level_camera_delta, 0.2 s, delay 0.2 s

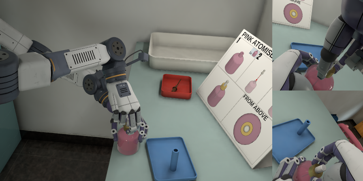R 1 558 680, 0 100 0, 45 0 -89, 20, tips 12 30 124, 24 64 125, 5 65 125, -10 43 56, -22 42 51. L 0 602 678, 3 47 -88, -100 1 -3, 57, tips 15 -12 124, 24 -83 125, 7 -85 125, -10 -43 56, -22 -42 51. Camera 1449, 2 54 84, 100 -4 0

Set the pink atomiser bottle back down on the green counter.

R500499500500500500502t500498500i500502500m500502500r500500500l501500500 L500500501500499500485t502481498i499509500m499511498r500500500l501501501
